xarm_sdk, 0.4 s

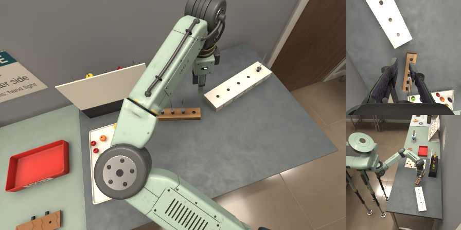R 716 -45 1015, 1 0 -100, -96 27 -1, 28. Base. Camera 382 125 1486, 48 -8 -88, -34 -94 -10
arm.set_servo_cartesian([715.7, -44.8, 1014.9, -179.5, 0.1, -105.4])
arm.set_gripper_position(201)
base.move(0.0, 0.0, 0.0)

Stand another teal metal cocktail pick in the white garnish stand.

arm.set_servo_cartesian([704.4, 24.3, 1015.5, -180.0, 0.1, -110.8])
base.move(-0.1, 0.1, 0.0)
